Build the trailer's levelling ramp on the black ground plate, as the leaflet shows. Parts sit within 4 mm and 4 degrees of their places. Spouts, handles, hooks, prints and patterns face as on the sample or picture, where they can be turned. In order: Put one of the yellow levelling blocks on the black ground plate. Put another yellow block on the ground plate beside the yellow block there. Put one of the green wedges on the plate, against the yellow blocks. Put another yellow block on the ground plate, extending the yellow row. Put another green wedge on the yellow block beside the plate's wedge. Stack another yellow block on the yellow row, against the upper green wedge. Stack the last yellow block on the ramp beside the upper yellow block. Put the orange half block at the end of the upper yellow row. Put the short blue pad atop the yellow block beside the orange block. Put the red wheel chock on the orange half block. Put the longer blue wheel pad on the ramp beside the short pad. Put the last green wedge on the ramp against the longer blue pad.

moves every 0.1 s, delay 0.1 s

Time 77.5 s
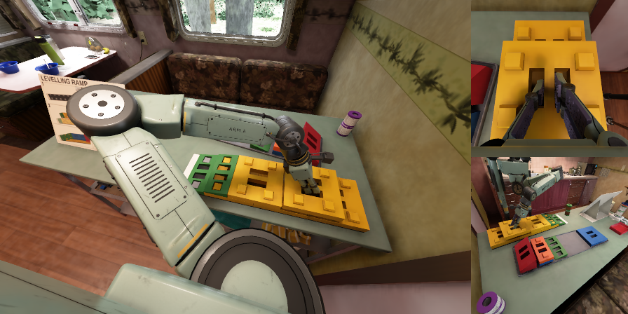C550 R562617317553584487475500403017e443544309 E514550

R499507500
hold
hold
R500499500
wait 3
R500500500500500500514
hold
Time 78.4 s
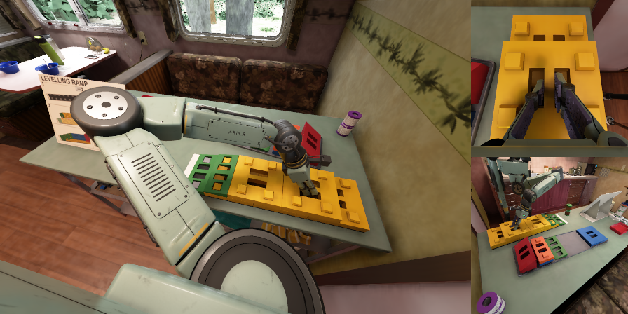C550 R562620317553584487475500403017e444545310 E514550

hold
hold
hold
hold
hold
R500493500
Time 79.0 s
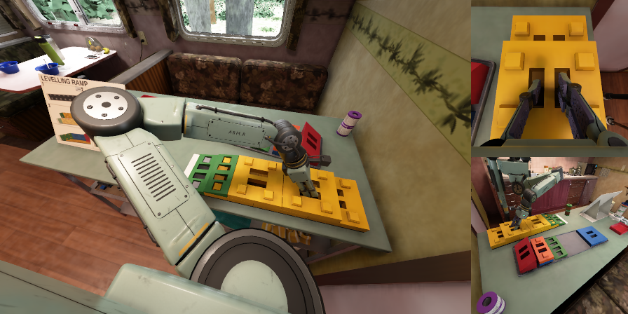C550 R562620317553584486475500403031e444545310 E514550

R500483500
R500476504
R499473510500501499500
R499474523499502498500
R499477537499503498500e500514508
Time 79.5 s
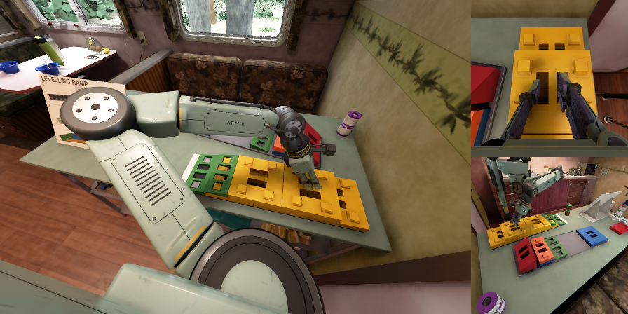C550 R562609320553583486475500403031e442544308 E514550

R500483547499504497500e506517514
R499487551499504497500e509519517
R498490553499504497500e511520518
R498492553499504497500e515518519
R499497553499504497500e518518520
